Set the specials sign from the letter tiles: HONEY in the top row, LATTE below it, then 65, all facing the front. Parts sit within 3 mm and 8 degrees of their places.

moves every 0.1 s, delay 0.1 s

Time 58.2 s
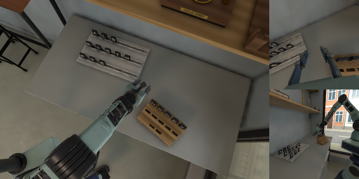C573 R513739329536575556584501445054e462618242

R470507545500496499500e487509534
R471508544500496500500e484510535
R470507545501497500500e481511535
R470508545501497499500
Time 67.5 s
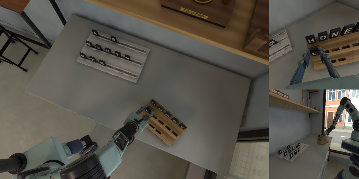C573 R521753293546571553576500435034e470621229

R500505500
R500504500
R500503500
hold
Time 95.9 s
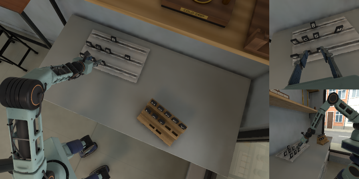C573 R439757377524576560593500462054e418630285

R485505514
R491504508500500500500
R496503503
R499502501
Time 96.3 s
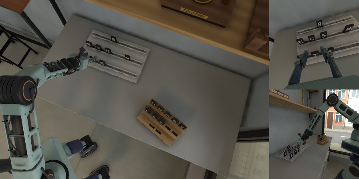C573 R433760383524576560593500463054e410635289

hold
R501501500
hold
hold
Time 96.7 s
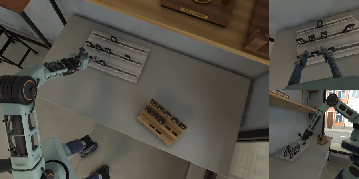C573 R433760383524576560593500463054e410636289

hold
R500504500
R499508500
R499512500
R499513500e510509505
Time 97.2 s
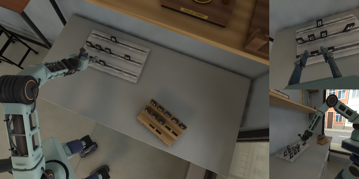C573 R433762383524576560593500463053e410637290

R500510500
R501507500
hold
hold
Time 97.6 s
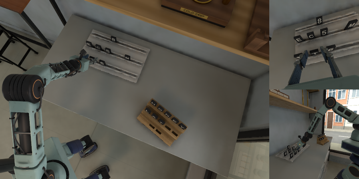C573 R433766383524576560593500463054e413640292

hold
R500500500500500500472
hold
hold
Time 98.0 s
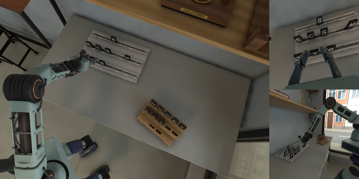C573 R433767383524576560593500463050e413640292

hold
hold
hold
hold
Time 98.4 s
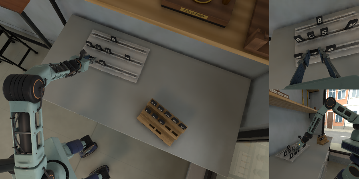C573 R433767383524576560593500463034e413640292

hold
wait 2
R500494500
R501486499
R503474496
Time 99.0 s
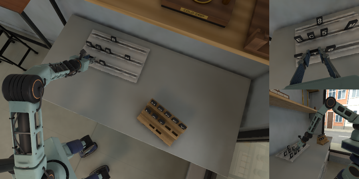C573 R433765383524576560593500463034e413640292

R506466491500501500500
R513463482500502500500
R520464472
R526470465499502500500
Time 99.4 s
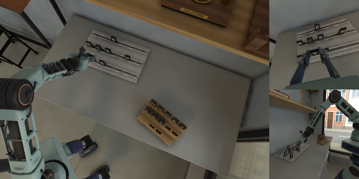C573 R437750377525576560592500462034e411629284

R529476462499503500500
R531481459499503500500
R532485458500503500500
R533489457500503500500
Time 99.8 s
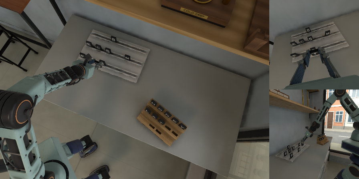C573 R449740360527576559591500458034e420616271

R533491458499504500500
R533493457499504500500
R534494457500504500500
R534496458500504500500
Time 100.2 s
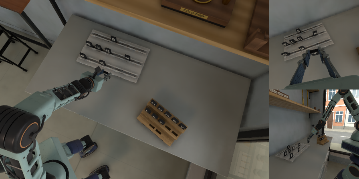C573 R464736341530576557588500453034e429609258

R534497458499504500500
R535498458500504500500
R535499458500504500500
R535501459500504500500
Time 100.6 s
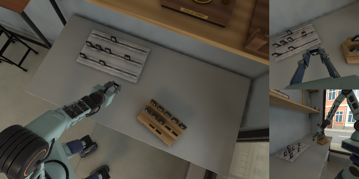C573 R479735323534576556586500448034e437606245

R535501460500504500500
R536501460500503500500
R537502460499503500500e521502469
R537504460499504501500e522504469
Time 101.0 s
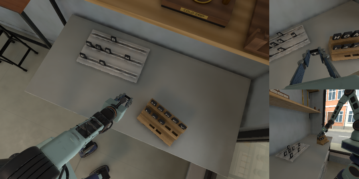C573 R494735305537576554583500444034e445605233

R538504461500504500500e520505470
R538505462500504500500
R539506462500504500500
R540507463500503500500
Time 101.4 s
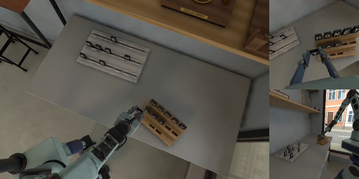C573 R510737288539577551579500439034e454607219

R541508465500503499500
R542509468500503499500
R543511471500503500500
R545513476500503500500
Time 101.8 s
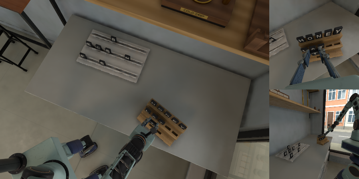C573 R528741273541577549577499436034e463614205

R543514483
R537513493
R530511501500501499500
R519508506
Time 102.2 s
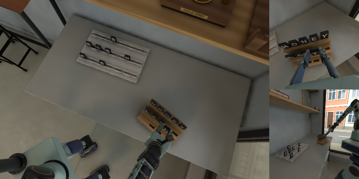C573 R546747266542577549576500435034e474625194

R510505507
R504503504
hold
hold
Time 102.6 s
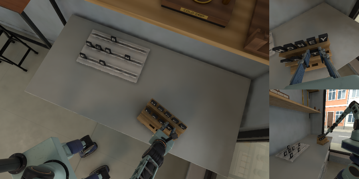C573 R550749268543576548575499434034e478629196

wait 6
R500501500
R499501499
R499502499
R499504499
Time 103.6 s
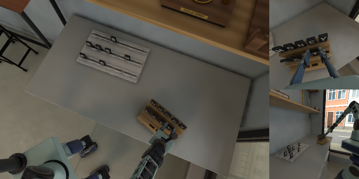C573 R549750268543576548575499434034e478629196

R500506500
R500506500
R500505500
R500505500
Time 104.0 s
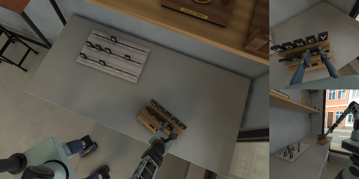C573 R549752268543576548575499434034e479630197

R500506500
R500506500
R500504500
R500502500
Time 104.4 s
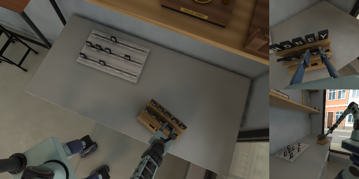C573 R549754268543576548575499434034e480631198

hold
hold
R500500500500500500510
R500500500500500500504
hold
